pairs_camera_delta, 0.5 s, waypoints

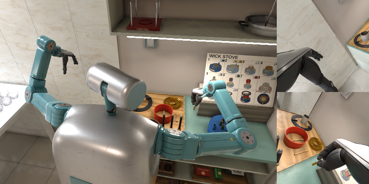R 343 69 1126, 2 78 62, -31 -59 75, 0, tips 15 40 124, 24 54 125, 7 55 126. L -412 -151 1142, 2 78 62, -32 59 -74, 96, tips 15 12 123, 21 -106 124, 4 -106 125. Base. Camera 940, -2 -78 -62

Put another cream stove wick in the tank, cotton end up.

R: position x=+173 y=+27 z=-39 rotation rx=-0.3 ry=-0.1 rz=-0.7 grip=+1 thumb thumb_x=+0 thumb_y=+2 thumb_z=-1 index index_x=+0 index_y=-1 index_z=+0 middle middle_x=+0 middle_y=-1 middle_z=+0 | L: position x=+0 y=+0 z=+0 | base forward=+0 left=+0 turn_left=+0.0
